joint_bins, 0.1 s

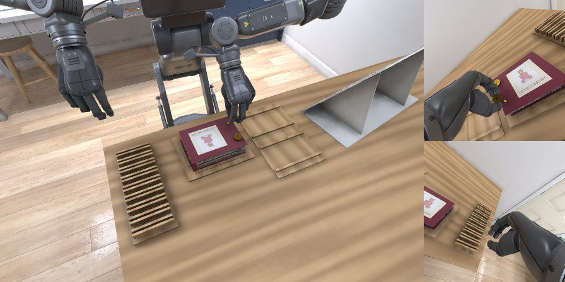R joints 95 75 -95 128 -121 67 -121, 424 -294 194, 0 0 -100, 100 1 0, 10, tips 15 34 124, 24 59 125, 7 59 125, -10 40 66, -22 39 60. L joints 81 23 -101 113 37 -87 102, 437 25 83, 2 1 -100, -100 -9 -2, 17, tips 14 -28 125, 24 -60 125, 6 -62 124, -10 -40 59, -21 -37 54. Torso joints 324. Base. Camera 863 -175 556, -59 19 -79, 31 95 0

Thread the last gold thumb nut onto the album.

128 128 128 128 128 128 128 26 128 128 128 128 128 128 128 128 128 128 128 128 128 128 128 128 128 128 128 128 128 128 6 128 128 128 128 128 128 128 128 128 128 128 128 128 128 128 128 128 128 128
